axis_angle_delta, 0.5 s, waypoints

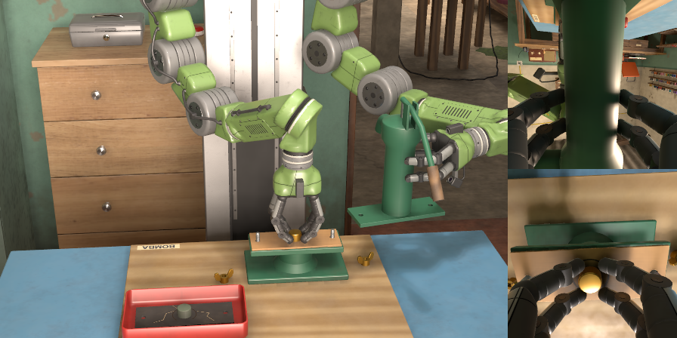R 477 54 93, -1 0 -100, -1 100 0, 14, tips 19 -15 146, 18 15 146, -18 14 146, -18 -15 146. L 471 260 235, 31 -94 -10, 95 32 -1, 51, tips 19 32 146, 18 -34 146, -18 -34 146, -18 33 146. Base. Camera 1903 -97 864, -91 4 -40, 5 100 -1

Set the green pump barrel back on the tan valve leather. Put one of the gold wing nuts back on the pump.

right position: 0.2 -1.5 3.4; gripper: 1.4; thumb: 0.0 0.0 0.0; index: 0.0 0.1 0.0; middle: 0.0 0.1 0.0; ring: 0.0 -0.1 0.0
left position: 0.0 -1.6 0.3; rotation: -0.26 -0.62 -0.74 1.0; gripper: 3.6; thumb: -0.1 -2.8 -1.0; index: 0.0 4.1 -1.7; middle: 0.0 4.1 -1.7; ring: 0.0 -4.1 -1.6
base: 0.0 0.0 0.0
